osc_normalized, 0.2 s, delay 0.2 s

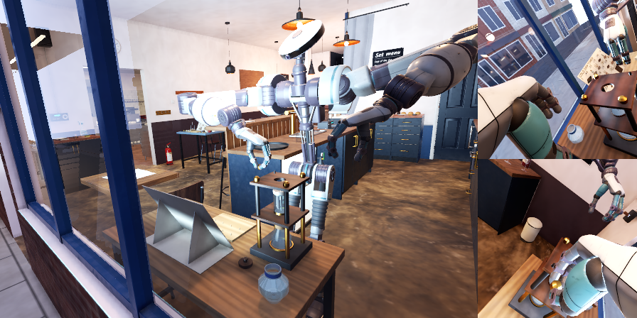R 460 19 1069, 0 5 -100, -11 99 5, 12, tips 23 45 151, 33 79 154, 9 77 153. L 487 393 1155, 19 -17 -97, -74 63 -25, 68, tips 21 -14 153, 34 -102 155, 9 -102 154. Base. Camera 1310 658 1338, -73 -65 -22, -65 76 -6

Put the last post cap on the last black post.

[-0.039, 0.112, -0.003, -0.004, 0.002, 0.032, 1.00, 0.000, 0.000, 0.000, 0.000, 0.000, 0.000, -0.005, -0.010, -0.003, 0.000, 0.000, 0.000, 0.000, 0.000, 0.000, -0.14, 0.000, 0.000, 0.000, 0.000, 0.000, 0.000, 0.000, 0.000, 0.000, 0.000, 0.000, 0.000]
